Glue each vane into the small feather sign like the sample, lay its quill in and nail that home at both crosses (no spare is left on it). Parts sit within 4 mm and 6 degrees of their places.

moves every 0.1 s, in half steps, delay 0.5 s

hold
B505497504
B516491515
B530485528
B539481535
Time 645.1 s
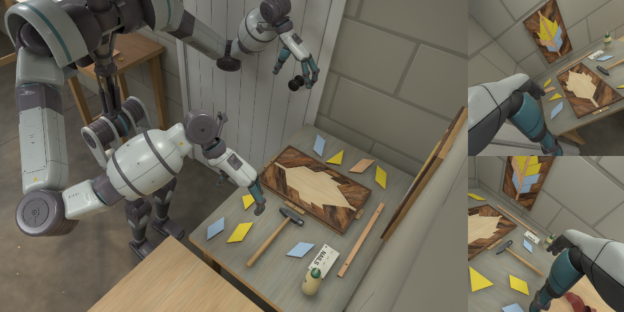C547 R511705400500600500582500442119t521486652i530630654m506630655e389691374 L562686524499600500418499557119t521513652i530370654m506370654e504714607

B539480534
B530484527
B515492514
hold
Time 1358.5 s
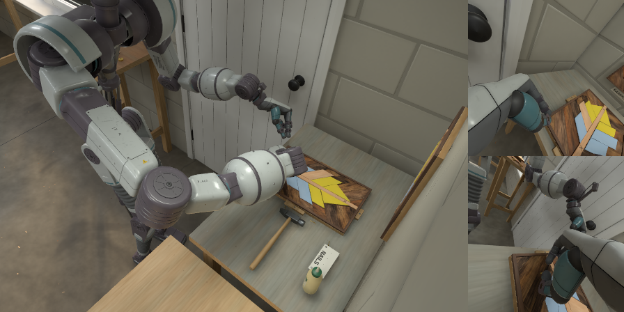C547 R551752464515598514475490596008t524538633i526578635m508554592e466670373 L562745510524558422413477456000t520452652i527437655m509446588e436741605

R502504499498464501500
R502506499498464501500e535494542
R502506501498470501500
R502504501498478501500
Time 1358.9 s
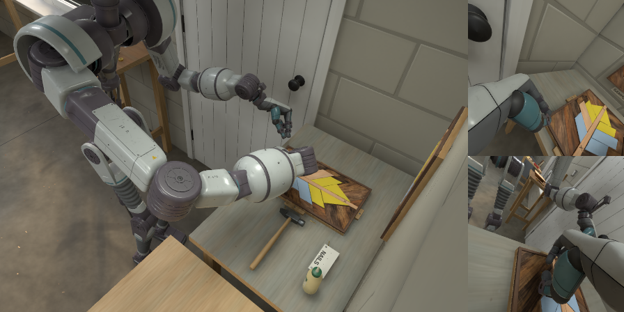C547 R551753464511598518450490586008t524538633i526578635m508554592e472671380 L562745510524559422413477456000t520452652i527437655m509446588e436741605

R500502500498488501500
hold
hold
hold
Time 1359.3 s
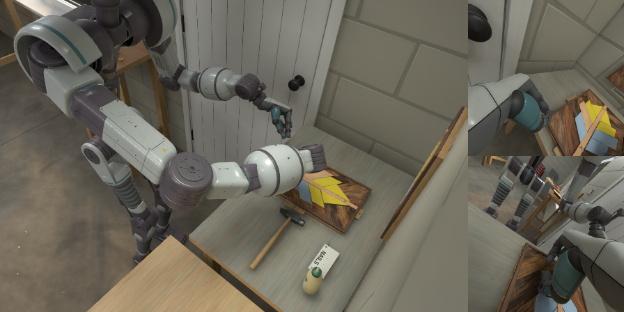C547 R551754464506598520429490570008t524538633i526578635m508554592e478671388 L562745510524559422413477456000t520452652i527437655m509446588e436741605

R500506500
R500512500
R498514501
R500512500
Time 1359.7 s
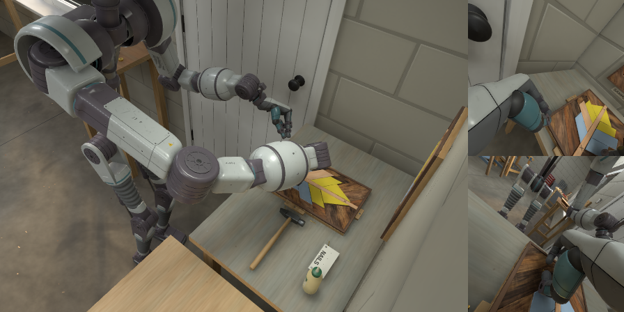C547 R551755464505598520424491564008t524538633i526578635m508554592e480671390 L562745510524558422413477456000t520452652i527437655m509446588e436741605

hold
hold
hold
hold
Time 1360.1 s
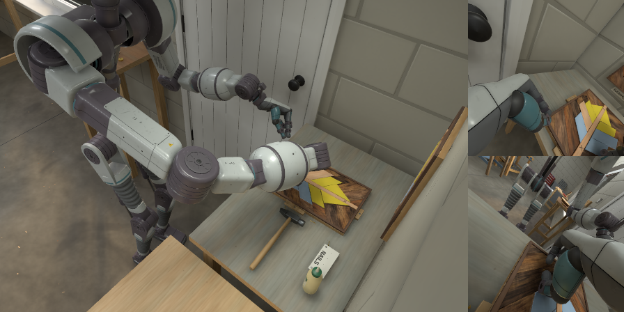C547 R551756464504598519424491565008t524538633i526578635m508554592e480672390 L562746510523558422413477456000t520452652i527437655m509446588e436741605

R499504498
Rt500502501i500498500
Rt500506501i500495500
hold
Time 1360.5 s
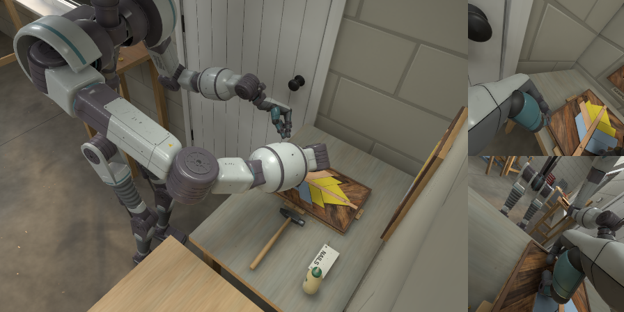C547 R551757464505598519424491565007t524538633i526578635m508554592e480672391 L562745510524558422413477456000t520452652i527437655m509446588e436741605

R500506500t501504500i501495500
Rt501503500i501495500
Rt501503500i501495500
Rt501504500i501495500
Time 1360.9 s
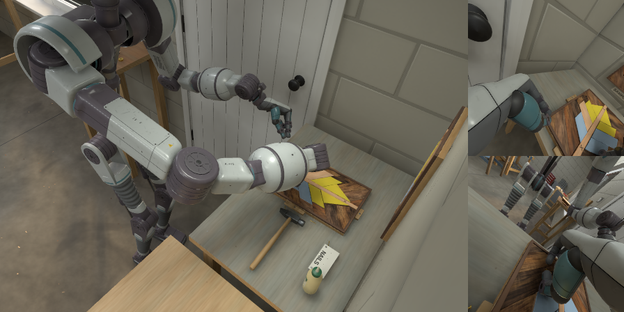C547 R551757464505598519424491565005t523540633i526576636m508554592e479672390 L562745510524558422413477456000t520452652i527437655m509446588e436741605

Rt500504500i500495500
Rt500504500
Rt500504500
Rt500500499i500500501
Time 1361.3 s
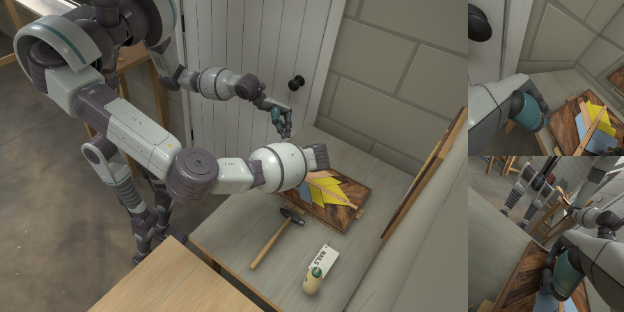C547 R551757464505598519424492565000t524544634i528570636m508554592e479672390 L562746510524558422413477456000t520452652i527437655m509446588e436741605

Rt501502498i501498499m500500499
Rt501503498i501496499m501500496
hold
Rm500500496
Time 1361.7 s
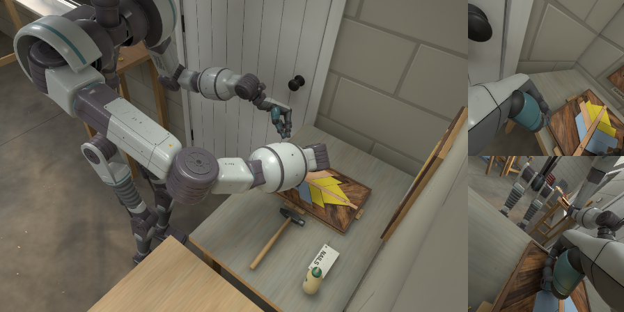C547 R551757464505598519424491565000t524548634i528566635m508554592e480672390 L562745510524558422413477456000t520452652i527437655m509446588e436741605

Rm500500496
Rm500500496
Rm500500496
Rm500500496
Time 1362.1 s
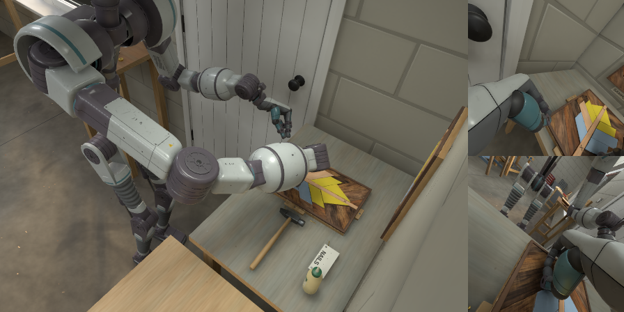C547 R551757464504598519424491565000t524548633i528566635m509554589e480672391 L562745510524558422413477456000t520452652i527437655m509446588e436741605

hold
R501502498m500501498
R501498498
R501494498
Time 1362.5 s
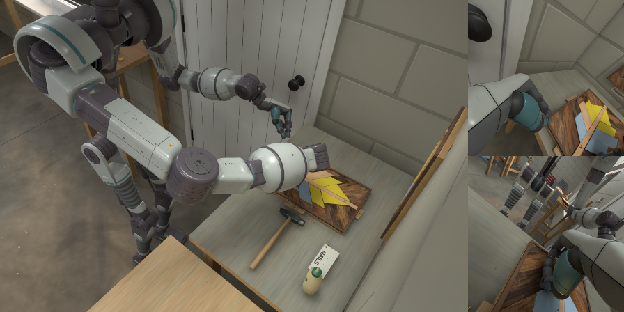C547 R551757464504598519424491565000t524548633i528565635m509555584e480672391 L562745510524558422413477456000t520452652i527437655m509446588e436741605

R500490500
R500486500
R500484500
R500484500e503486497
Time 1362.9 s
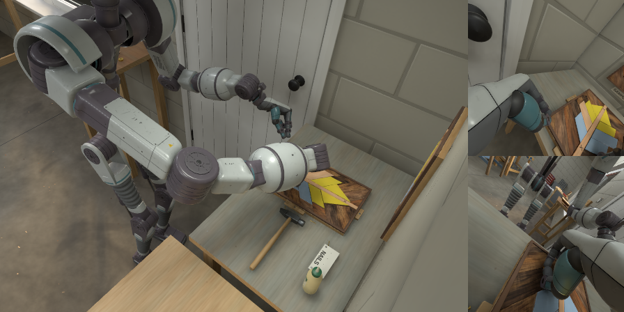C547 R551757464504598519424491565000t524548633i528565635m509555581e480672390 L562745510524558422413477456000t520452652i527437655m509446588e436741605

R500484500
R500482500
R498484501
Rt500502499i500499499
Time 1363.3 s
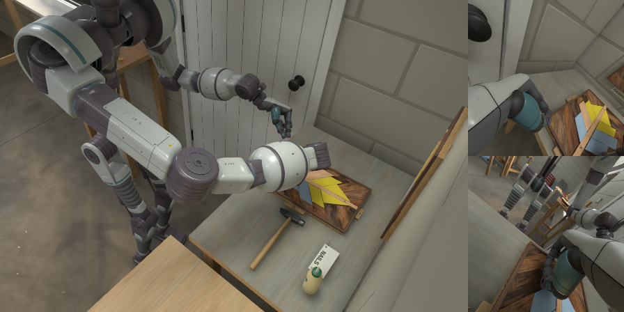C547 R551754464505598519424491565000t524548633i528564635m509556581e479671389 L562745510524558422413477456000t520452652i527437655m509446588e436741605

R500496500m500499502
Rm500499503
hold
R500502500t500501499m500500502
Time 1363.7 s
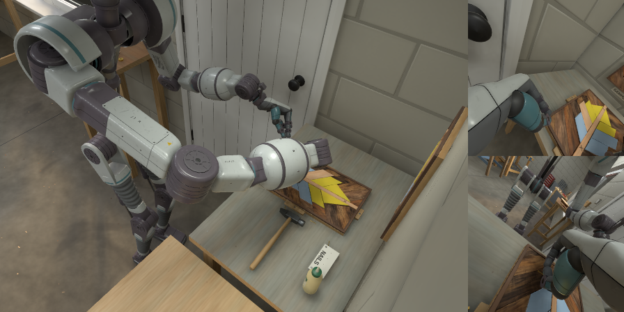C547 R551750464505598519424491565000t524548633i528564635m509556581e479668388 L562745510523558422413477456000t520452652i527437655m509446588e436741605

R499508498t500498500i499502500m500500503
R499516496t500493500i499509500m500500506 Li500496500
R498520494t500491500i498513500m500500503
R496522495t500492500m500500503
R496518495m500500503
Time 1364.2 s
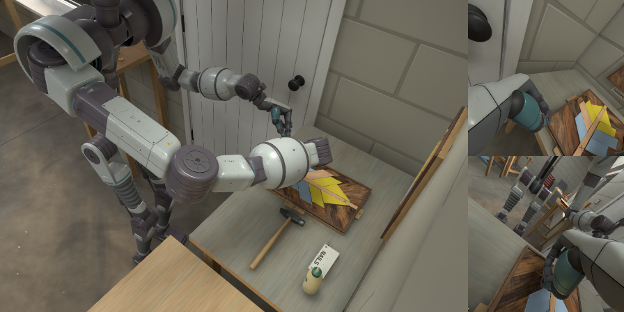C547 R551750464505598519424491565000t524548633i528565635m509555584e479668388 L562745510524558422413477456000t520452652i527437655m509446588e436741605

R499514496t500499500m500500504
R501508498
R500504500
hold
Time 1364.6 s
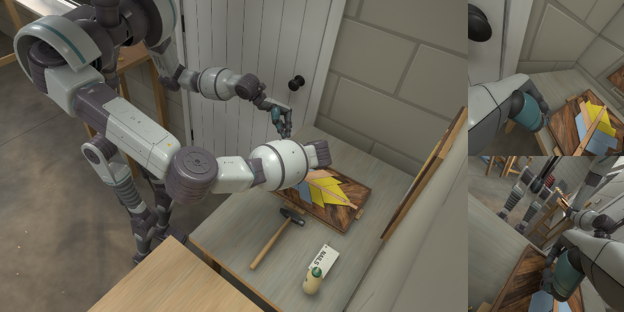C547 R551753463505598519424491565003t524541633i527575635m509554588e479670389 L562745510524558422413477456000t520452652i527437655m509446588e436741605

hold
R498502499500508500500e495496489
R496504499501518502500e488498481
R498504499
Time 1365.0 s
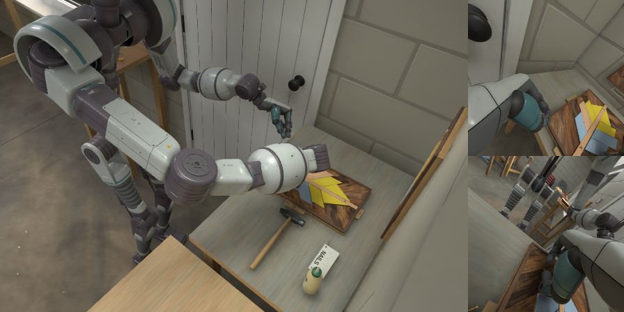C547 R551756462504598519424491565007t524539633i526578635m509554592e479672389 L562745510524558422413477456000t520452652i527437655m509446588e436741605

R498504499502506499500
R501506502
R500506500500500500500
R500504500
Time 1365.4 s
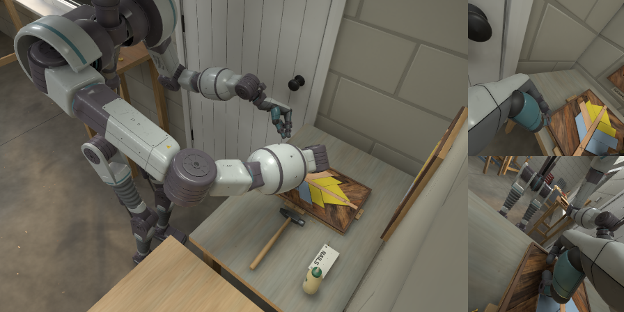C547 R550756462505598519428490569007t524539633i526578635m509554592e477671387 L562746510523558422413477456000t520452652i527437655m509446588e436741605

hold
hold
R501502502t501499501
hold
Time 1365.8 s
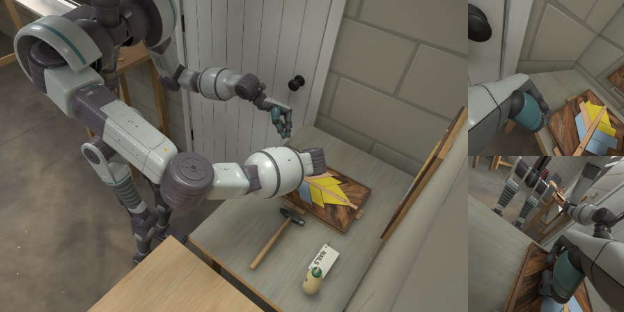C547 R550757462506598519430490571007t524539633i526578635m509554592e477672386 L562745510524558422413477456000t520452652i527437655m509446588e436741605

R501504502
R501506502t500499501
hold
Rt500498502
hold
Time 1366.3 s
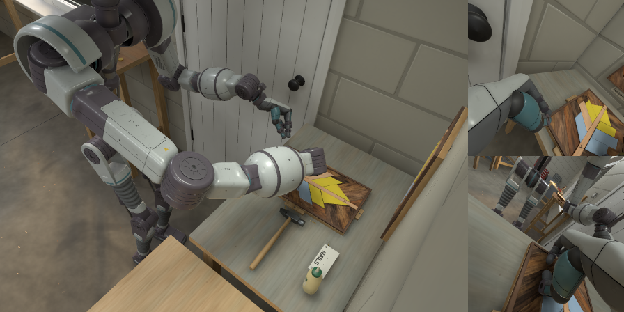C547 R550757462506598519430490571007t524539633i526578635m509554592e477672386 L562745510524558422413477456000t520452652i527437655m509446588e436741605

hold
Rt499502501i500497500
Rt499504500i500495500
Ri501495500
Ri500495500
Rt500502501i500496500
Ri500496501
Rt500503501i500496501
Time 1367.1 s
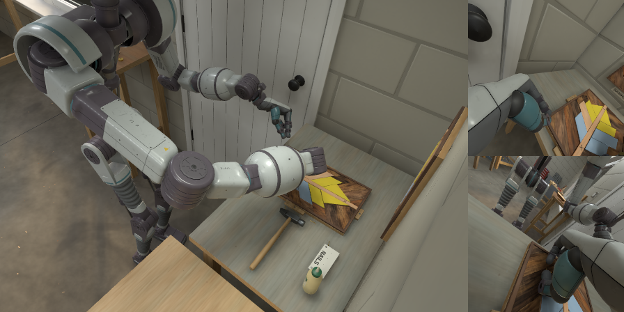C547 R550757462506598519430491571005t524540633i526577635m509554592e477672386 L562745510523558422413477456000t520452652i527437655m509446588e436741605

Rt501504500i501495500
Rt501504500i501495500
Rt500504500
Rt500504500
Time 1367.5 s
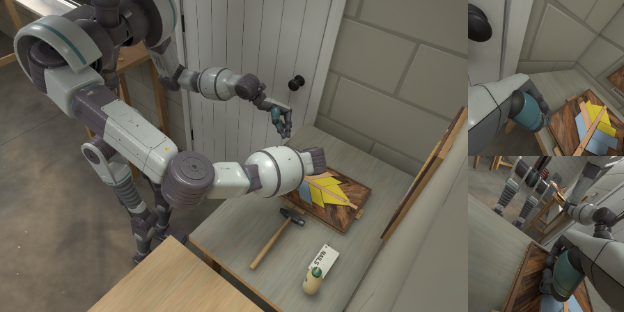C547 R550757462506598519430490571000t524543633i527571635m509554592e477672387 L562745510524558422413477456000t520452652i527437655m509446588e436741605

Rt500504500
Rt500501499i500499500
Rt500502498i500497499m500500496
hold
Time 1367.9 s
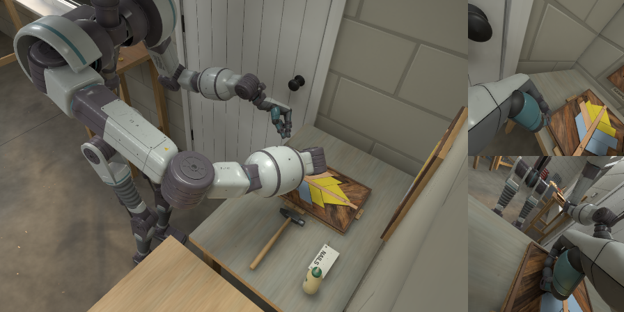C547 R550757463506598519430490571000t524547633i528566635m509554592e477672387 L562745510524558422413477456000t520452652i527437655m509446588e436741605

Rt501503498m500500496
Rm500500496
hold
Rm500500496
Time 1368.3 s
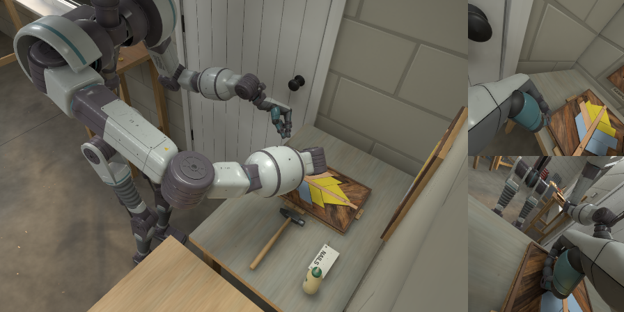C547 R550757462506598519430490571000t524548633i528566635m509554592e477672387 L562745510524558422413477456000t520452652i527437655m509446588e436741605

hold
Rm500500496
hold
hold
